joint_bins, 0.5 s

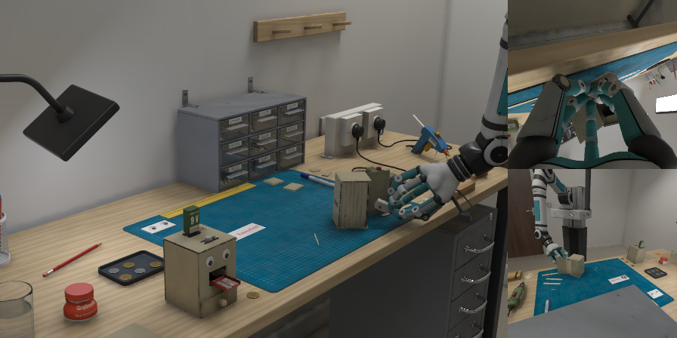R joints -13 62 107 -74 -48 8, 534 295 43, 16 77 -62, 3 62 79, 25, tips 0 -20 145, 13 -4 146, 14 15 145, -14 15 145, -13 -4 146. Torso joints 749. Camera -949 709 618, 95 -6 -31, -6 -100 1

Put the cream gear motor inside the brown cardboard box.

121 130 122 129 130 133 16 128 128 128 128 128 128 128 128 128 128 128 128 128 128 128 128
